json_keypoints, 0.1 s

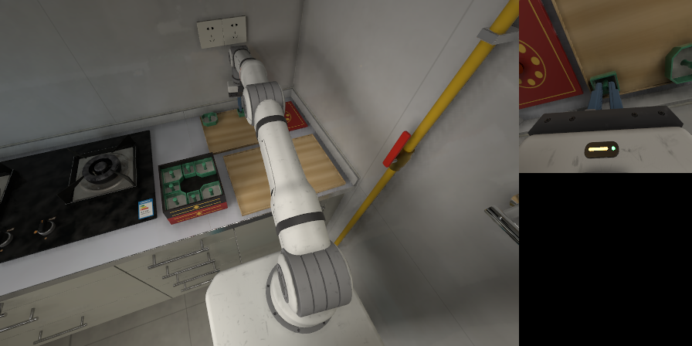R 814 -78 43, 0 0 -100, 18 98 0, 11. Base. Camera -6 126 688, 57 -19 -80, -32 -95 0
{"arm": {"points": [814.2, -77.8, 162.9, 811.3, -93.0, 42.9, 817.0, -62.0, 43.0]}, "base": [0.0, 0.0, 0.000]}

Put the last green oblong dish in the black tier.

{"arm": {"points": [814.3, -77.8, 169.5, 812.0, -91.0, 49.5, 816.9, -64.1, 49.6]}, "base": [-0.1, 0.0, 0.000]}
